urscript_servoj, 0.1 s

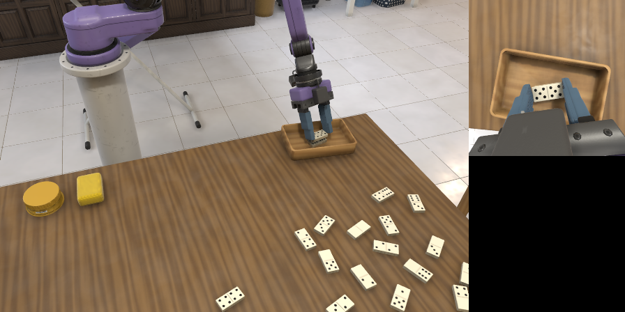R joints -46 23 60 102 91 -23 -39, 521 186 41, 40 -25 -88, -53 -84 0, 47. Camera 713 -635 675, -35 66 -66, 89 46 -1
servoj([-0.7987, 0.3960, 1.0547, 1.7869, 1.5845, -0.4010, -0.6793])
rq_move(128)

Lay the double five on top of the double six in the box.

servoj([-0.8031, 0.4004, 1.0796, 1.7744, 1.5592, -0.4027, -0.6465])
rq_move(154)
